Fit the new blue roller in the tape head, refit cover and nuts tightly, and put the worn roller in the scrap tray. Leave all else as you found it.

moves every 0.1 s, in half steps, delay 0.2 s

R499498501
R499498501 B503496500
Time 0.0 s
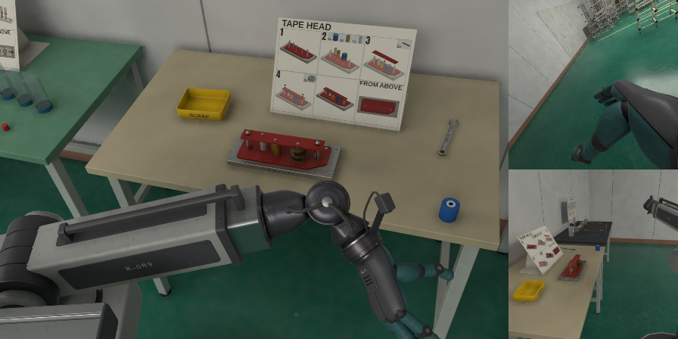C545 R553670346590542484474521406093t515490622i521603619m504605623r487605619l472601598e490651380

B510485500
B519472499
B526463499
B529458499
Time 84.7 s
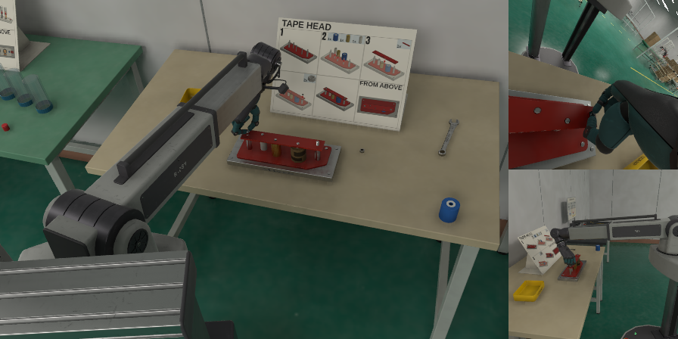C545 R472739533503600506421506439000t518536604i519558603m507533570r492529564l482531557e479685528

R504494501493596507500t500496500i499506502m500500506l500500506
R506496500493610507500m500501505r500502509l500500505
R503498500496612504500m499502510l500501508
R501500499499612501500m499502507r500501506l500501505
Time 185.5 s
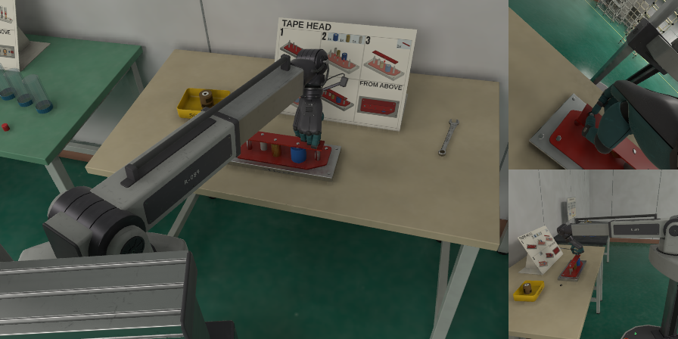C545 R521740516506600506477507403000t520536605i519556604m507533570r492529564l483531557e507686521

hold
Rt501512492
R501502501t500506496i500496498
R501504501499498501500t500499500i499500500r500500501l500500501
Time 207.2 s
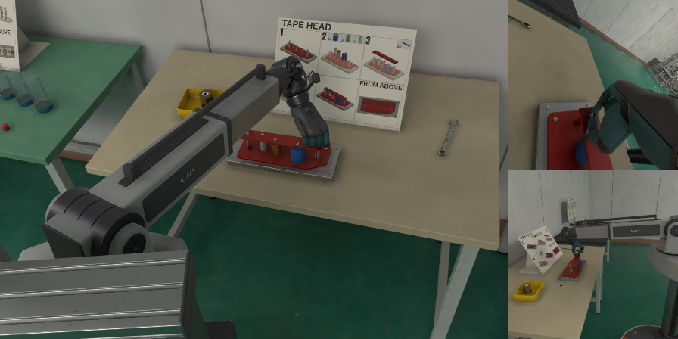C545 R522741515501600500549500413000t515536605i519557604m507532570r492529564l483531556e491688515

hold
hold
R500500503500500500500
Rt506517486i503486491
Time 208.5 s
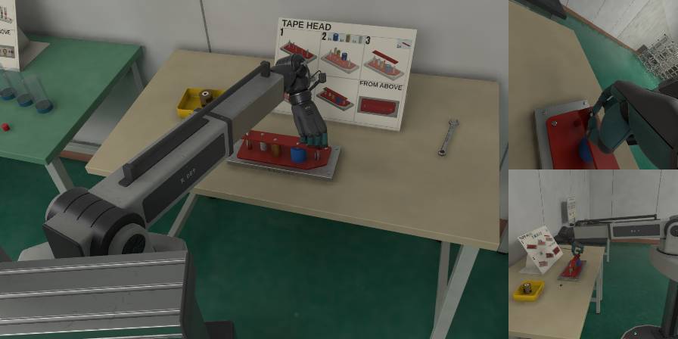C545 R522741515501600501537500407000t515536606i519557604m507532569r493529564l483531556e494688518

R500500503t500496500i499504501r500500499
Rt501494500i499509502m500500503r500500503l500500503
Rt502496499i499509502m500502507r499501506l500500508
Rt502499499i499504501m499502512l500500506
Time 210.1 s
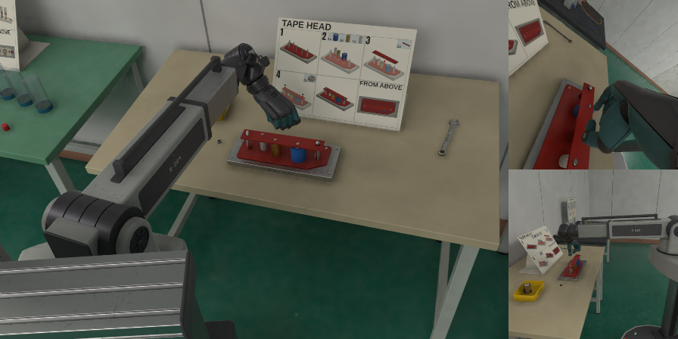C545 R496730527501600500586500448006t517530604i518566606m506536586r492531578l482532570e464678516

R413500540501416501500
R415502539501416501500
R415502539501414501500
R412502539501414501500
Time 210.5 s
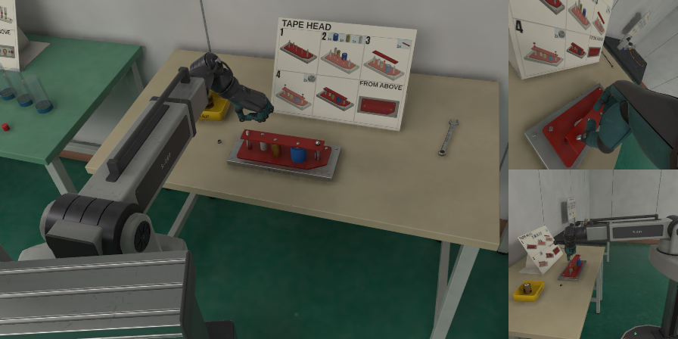C545 R477730535500600500600500509006t517530604i518566606m506536586r492531578l482532570e445678506

R409504541501416501500
R413526540503416503500
R422554537501416504500
R449578525501426504500
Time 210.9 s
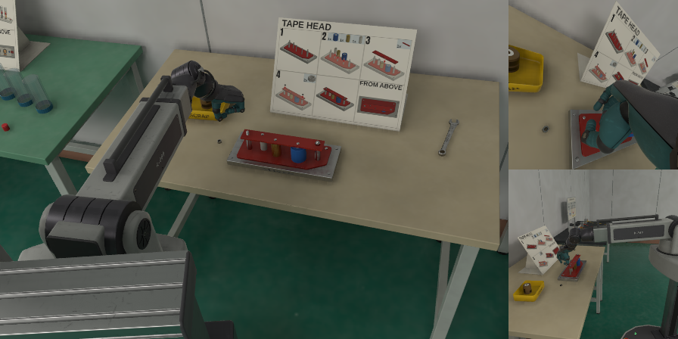C545 R458731544501600499575500566006t517530604i518566606m506536586r492531578l482532570e435678499

R479594512503442503500
R497592503503464503500
R503580500
R503560500
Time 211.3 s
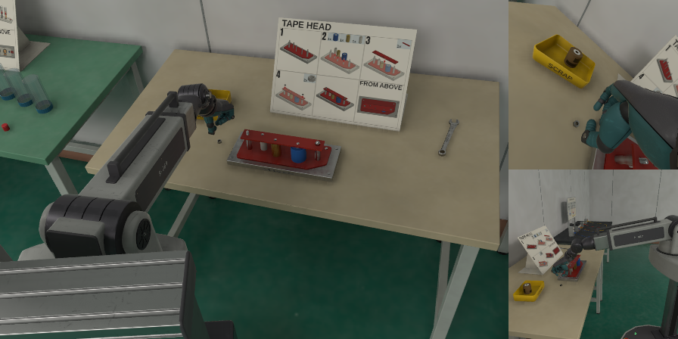C545 R449748548501600500535500594006t517530604i518566606m506536586r492531578l482532570e436690497

R503544500
R501526501500500500500
R501512501
hold
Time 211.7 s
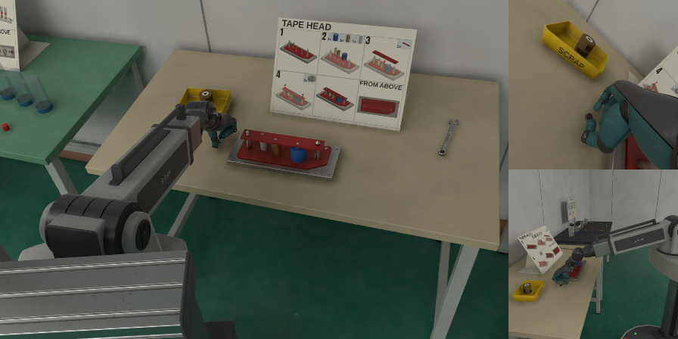C545 R449760548500600500532500595006t517530604i518566606m506536586r492531578l482532570e438702497

hold
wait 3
R500504500499504501500t501502499i501497499
R500506500499506501500t501504500i501495499
R500506500500504500500i501495499
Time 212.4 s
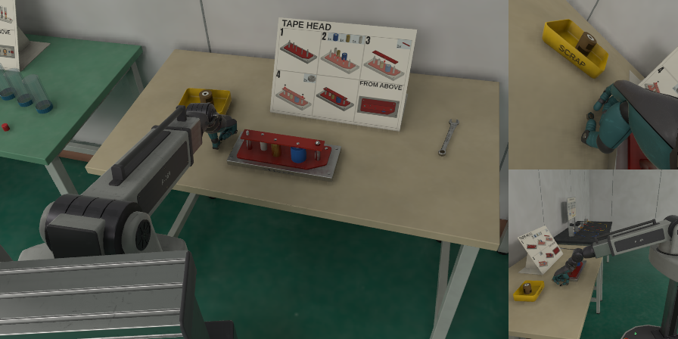C545 R449760548500600500532500595006t517530604i518566606m506536586r492531578l482532570e438703497

Rt500503500i501495499
Ri500495499
Rt499502500i500495499
Rt500499499i500499499
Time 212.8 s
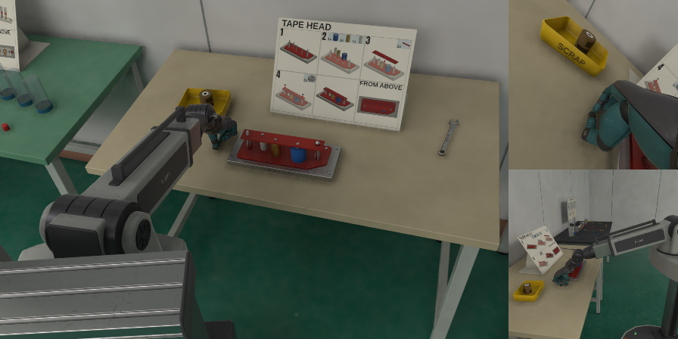C545 R449761548500600500535500594000t518534604i519561604m506536587r492531578l482532570e438703497

R501500501t500501498i500498498m500500499r500499499l501500499
Rt501502497i501498498m500498496r500499496l501500497
Rt501503498i501496498l502499496
Rt500503499m500498496r500499496l502499496
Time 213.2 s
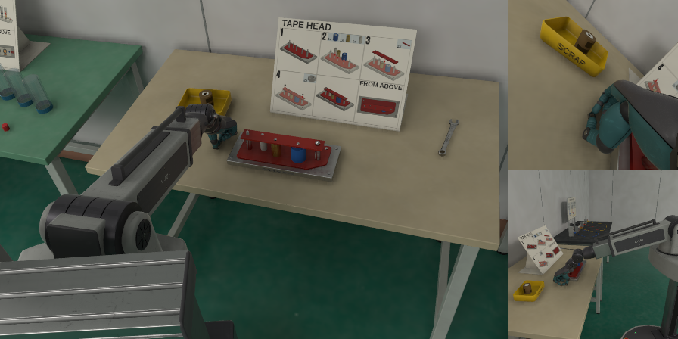C545 R449761548500600500535500594000t517534604i519558603m506536586r492531578l482532570e438703497

Rt500503499i501496499m500498496r500499496l501499496
Rt500504498i501495498m500498496r500499496l501499496
Ri501494497m500499496r500499496l501500496
Rm500499496r500499496l501500496
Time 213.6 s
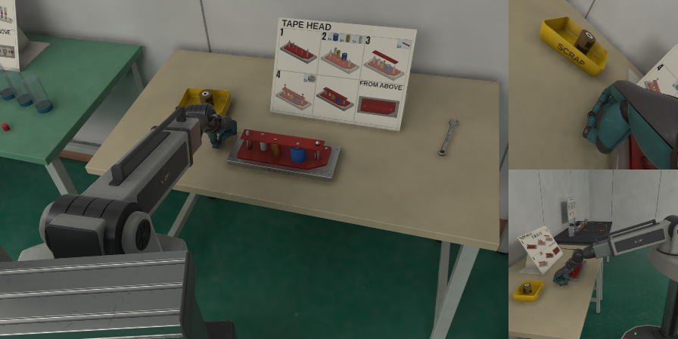C545 R449761548500600500535500594000t518536604i520557603m506534582r492530573l483531565e438703497

R500494503i500495497m501499496r500499496
R500484503i500495498m501499496r500499496l501500497
R501470501m500500496r500500496
R500458500
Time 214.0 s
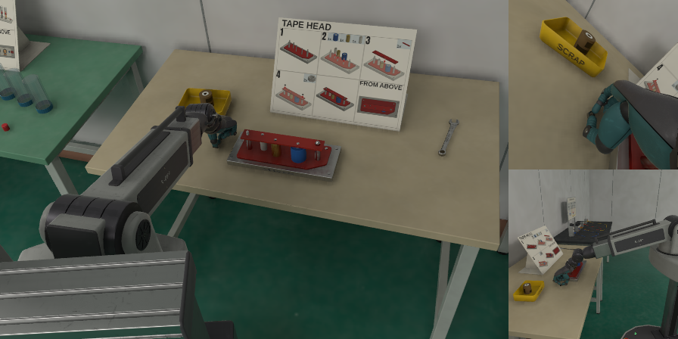C545 R449760548500600500535500594000t518536604i520557603m507532577r492529569l483530560e438703497

R500446500500498500500t499502498m500501498
R501436501500492500500m500501498r499501498
R507424499500484500500
R517418492500476500500
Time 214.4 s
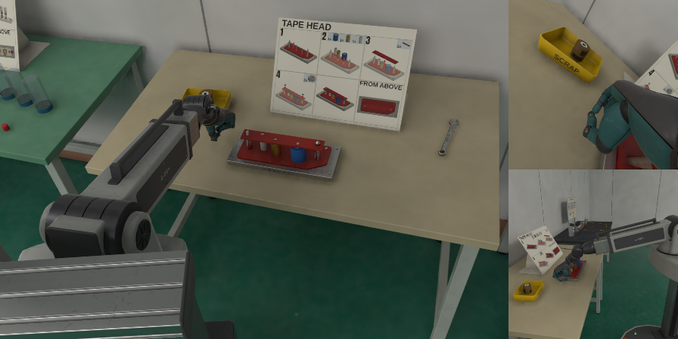C545 R449751548500600500535500594000t518537604i519558604m507532573r492529566l484530558e437696497

R540432478500468500500
R564452465499464501500
R573476460500466503500
R568492461501470501500
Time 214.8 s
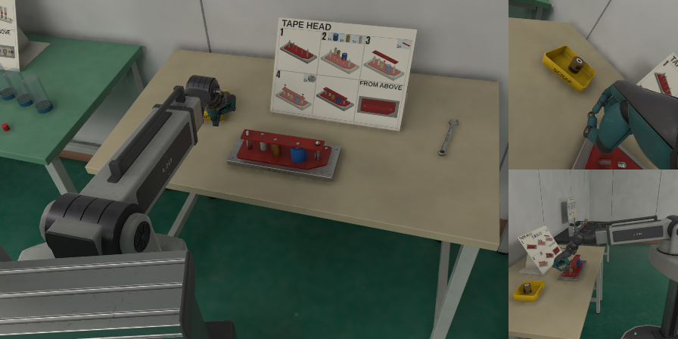C545 R453736545501600500519500598000t518537604i519558604m507533571r492529566l483530558e444682493

R560500467500478500500
R551502472500484500500m500500501l500500502
R540504478
R528506483497496500500
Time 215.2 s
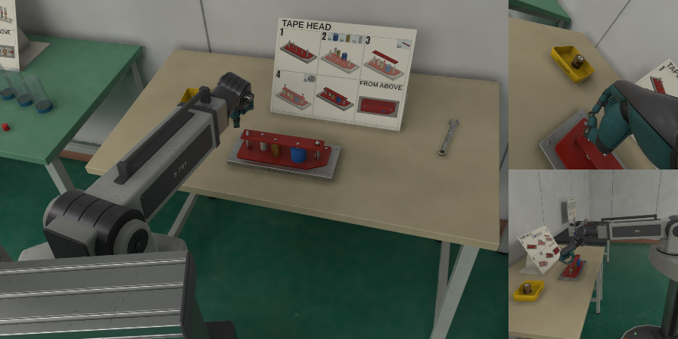C545 R467732536500600500497500600000t518537604i519558604m507533571r492529566l483530558e461680487

R517506492
R507504499
hold
hold
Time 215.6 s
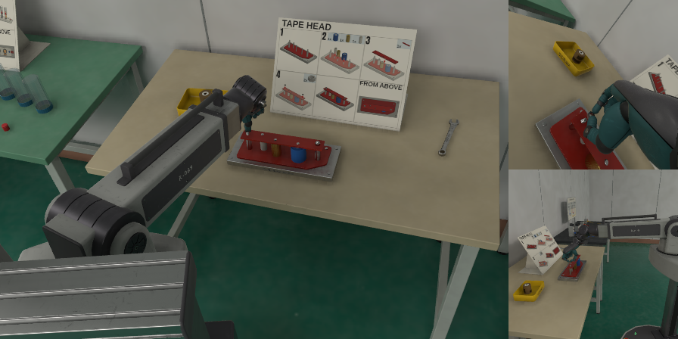C545 R474733532500600500492500600000t518537604i519558604m507533572r492529566l482530558e467680484

hold
R501500501
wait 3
R501508501501500513500
R501514501501500524500
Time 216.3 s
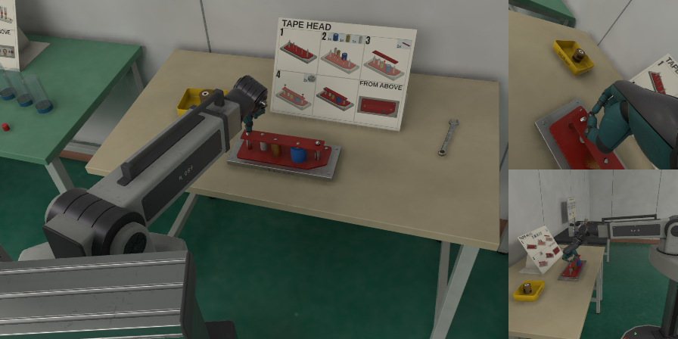C545 R474733532500600499492501600000t518537604i519558604m507533572r492529566l482530558e467681484

R504516501500500525500
R504516501500500523500
R504512501500500514500
R501508501
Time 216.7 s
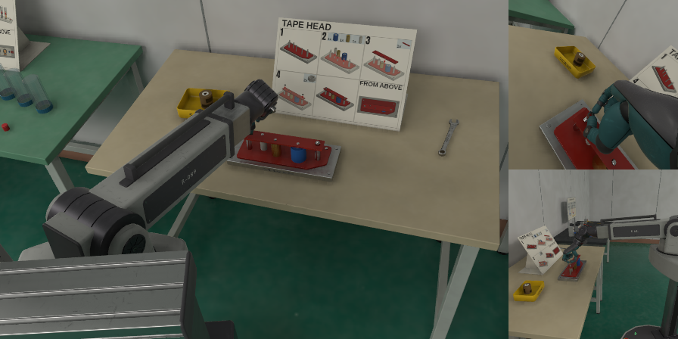C545 R474736532483599500492499600000t518537604i519558604m507533572r492529566l482530558e475685484

R499506501
R499506501
R499506501
R500506503
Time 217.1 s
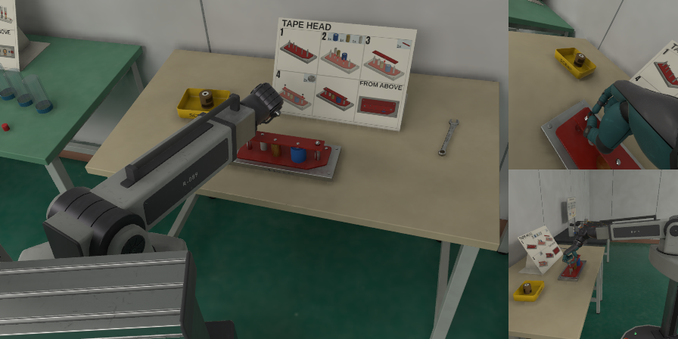C545 R474738532481598500492499600000t518537604i519558604m507533572r492529566l482530558e476686484

R500506503
R501506501
hold
R500502503
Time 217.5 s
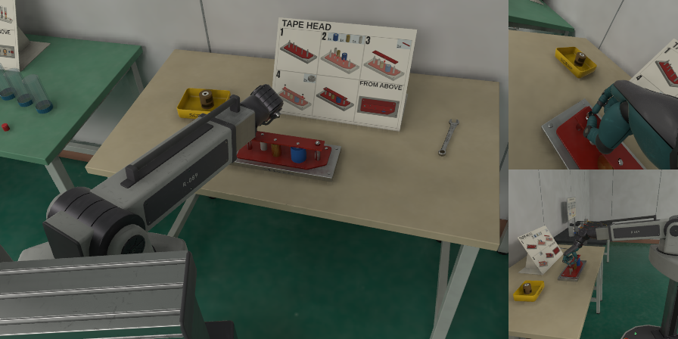C545 R474739532481598500492499600000t518537604i519557604m507533572r492529566l482530558e476687484

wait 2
Rt500501499i501498499r500500499l501500500
R500502503500498500500t500499500i500499500r500500501l500501500
R500502503500496494500i500501500r499500500l500500501
R497500503500490489500t500499500r500500499l500500501
R497496503502478482500t500499500i500502500r500500499
R497494503503462477500t500498500i500502500l501500500
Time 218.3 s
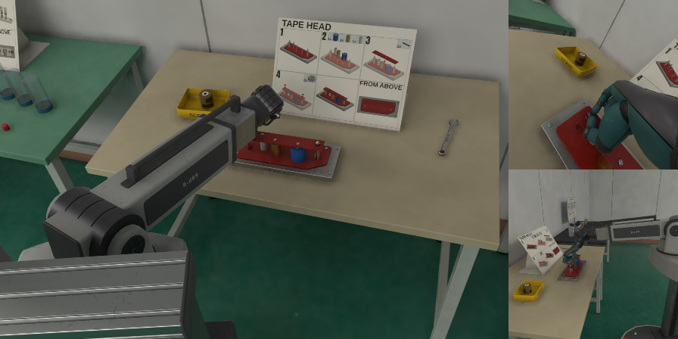C545 R474739532482598500491498600000t518536604i519557604m507533572r492529566l482531558e475687485

R497494503504438482500t500495500i499505501m500500501r500500501
R497496503504414487500t500495501i499506501m500501507r500500503l500501504
R499496504504402493500t500497500i499505501m500501505r500501506l500501508
R499498504501402499500m500500508r500501506l500500505
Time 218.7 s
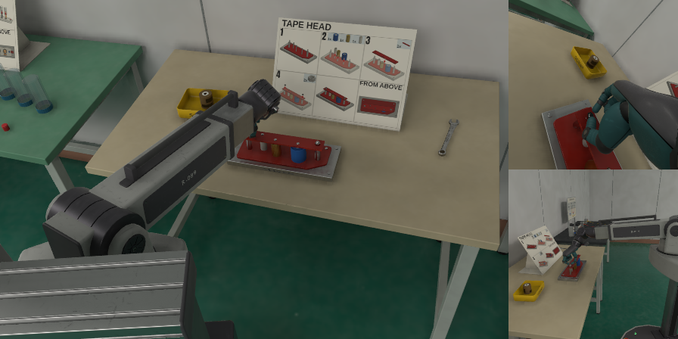C545 R474738532498600499456500590000t518532604i519561604m507533573r492529567l482530558e478685491

R499500504500400503500m499501506r499502505l501500506
R499502504499400501500m499501506r499501503l501500505
R497504503500400500500r499501503
R496506501501400499500t499500500m500501503r500500502
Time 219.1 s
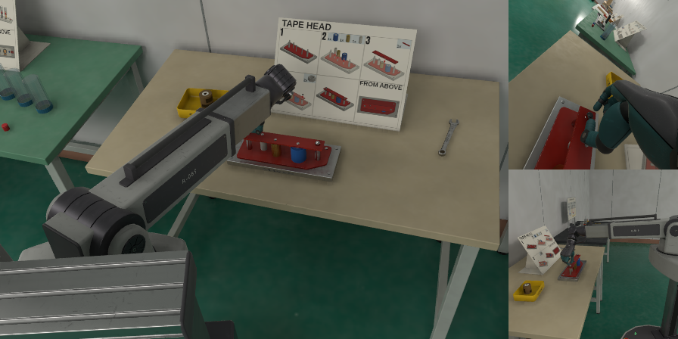C545 R474738533501600501411500545004t518530604i518565605m507533581r492530573l482531565e486685503

R496508501504402496500m500501503r500500502l500501502
R497508500506408494500
R497506500503434494500m500502502
R497502500500464497500l500501501
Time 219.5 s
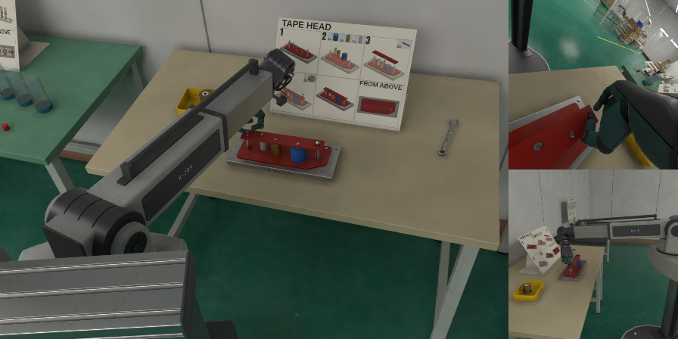C545 R473739533502600504403503474005t518530604i518565605m506535585r491531577l482531569e486685520

R500500500499486499500
R499500501499494499500
hold
hold
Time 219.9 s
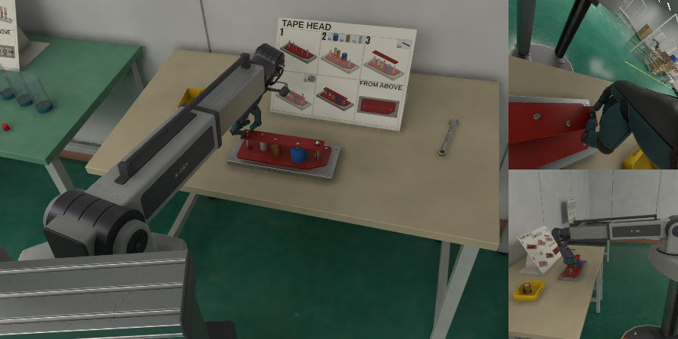C545 R473739533502600507417506445005t517530604i518565605m506536587r491531578l482532570e481685526

R501500501
hold
Rt500502500i500498500
R500500500500490500500t500505500i500495499
R497500500501482499500
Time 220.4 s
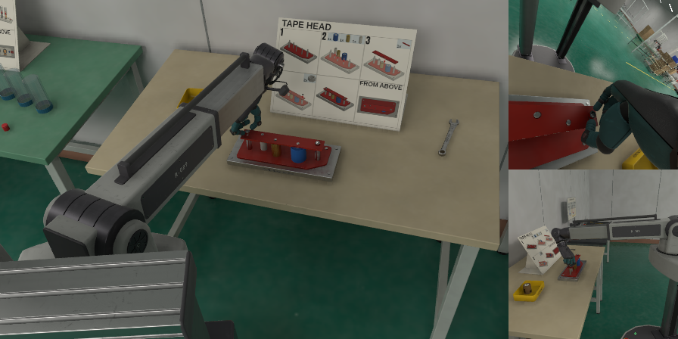C545 R473739533503600506418506444005t517530604i518565605m506536587r491531578l481532570e481685527

R497500500501486499500i501495499
Rt500502500i501495499
R501500501i501495499
Ri500499500
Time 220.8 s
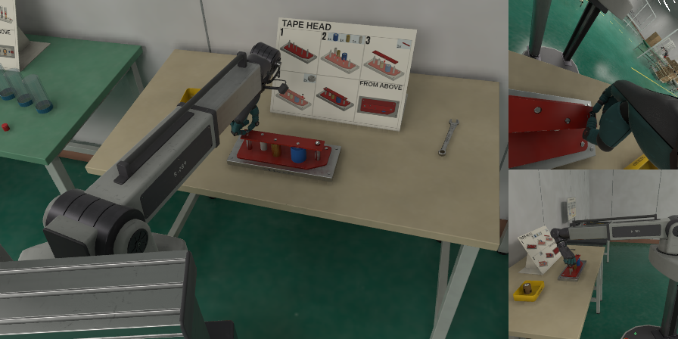C545 R472739533503600507423507437000t517535604i519560604m506536587r491531578l481532570e479685528

R501500501500502500500t501501498i501496498m500499499r500500499l501500500
R501502501499506501500m500498496r500499496l501500498
R501502501497520503500t501503498i501494497l501500497
R503502503497538503500t500504498m500498496r500499496l501500497
R504502504496570504500m500499496r500499496l501500497
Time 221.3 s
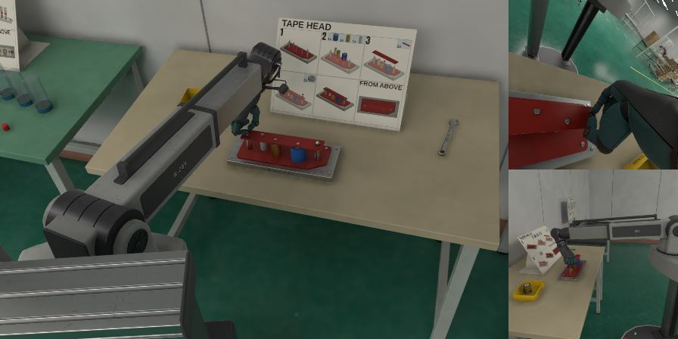C545 R472739533502600506419506442000t518536604i520557604m506535584r491531576l482532568e480685527

R504502504493600507500t500505498i501494497m500499496r500499496l501500497
R506504503493616507500t500506497i501493496m500499496r500499496l501500497
R507504501496618504500i501492496m500499496r500499496l501500497
R506504500499620501500t500507496i501492495m500499496r500499496
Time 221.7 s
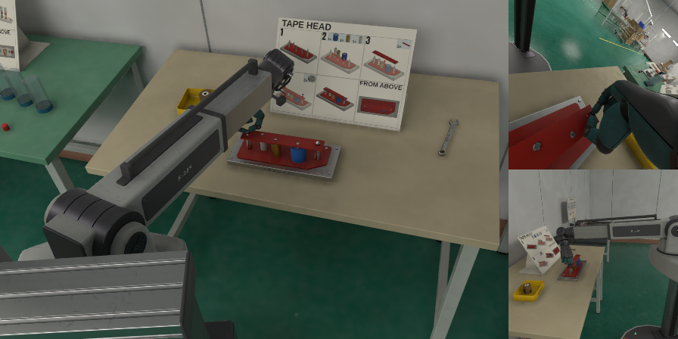C545 R473739533501600501400501492000t518537604i519558604m506534580r492530572l482532564e486686519

R503504500500620500500
R504504499500620500500t500508495i502491494m500500497r500500497l501500498
R504504499500618500500
R501504499500618500500t500510494i502489494m500500497r500500496l501500498
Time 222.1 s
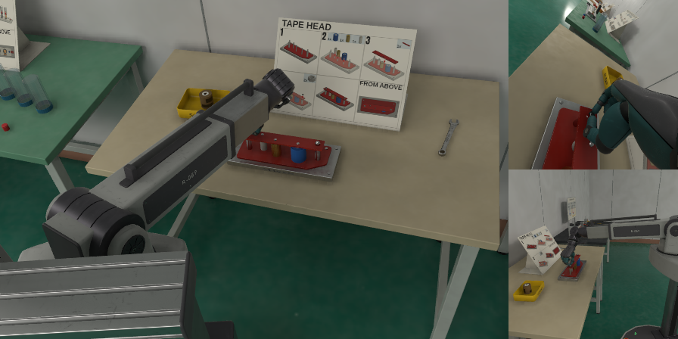C545 R474739533500600499438501579000t518537604i519558604m507533575r492529569l483531561e480686493

R501506499500616497500
R500506497500610497500m500500497r500500496l501500498
R499506499500604497500
R497506500500600497500
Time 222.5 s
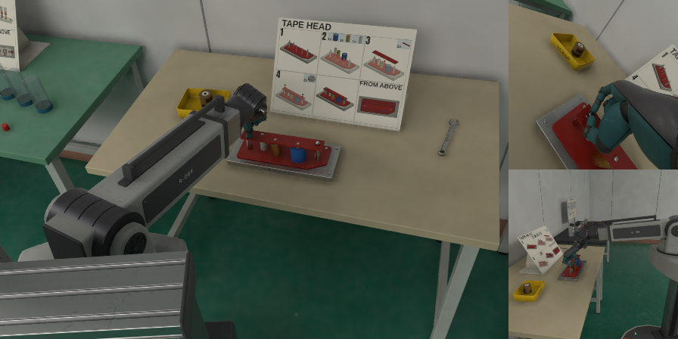C545 R474739532499600499517501598000t519536604i523557603m507533572r492529566l483531558e462685483

R497506500500598497500
R496506501497600497500
R497506503497608497500t501511492m500499499l501500500
R497506503499616496500
